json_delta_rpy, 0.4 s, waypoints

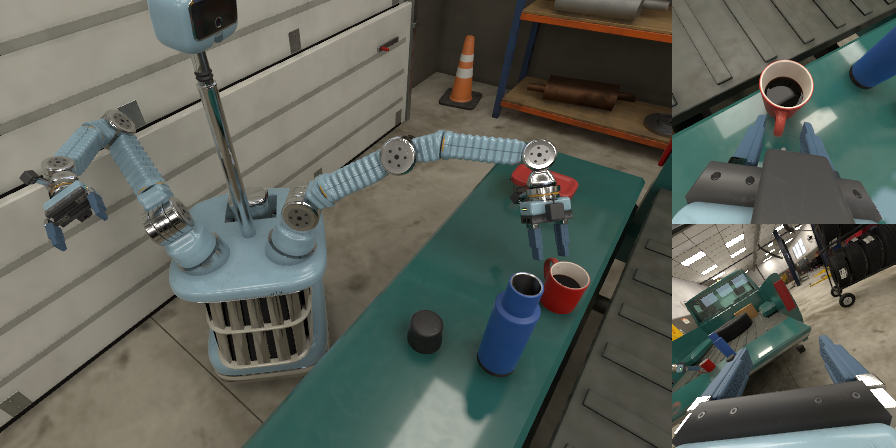R 319 -262 237, 87 49 -7, 45 -84 -32, 94. L 412 768 94, 64 4 -77, 6 -100 0, 50. Camera 1011 262 815, -73 3 -68, 9 99 -6

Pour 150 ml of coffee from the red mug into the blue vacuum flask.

{"right": {"rotation": {"roll": 0.1, "pitch": 0.0, "yaw": 0.0}}, "left": {"position": {"x": -4.9, "y": 1.3, "z": -13.7}, "rotation": {"roll": -0.1, "pitch": 0.0, "yaw": -0.5}}}
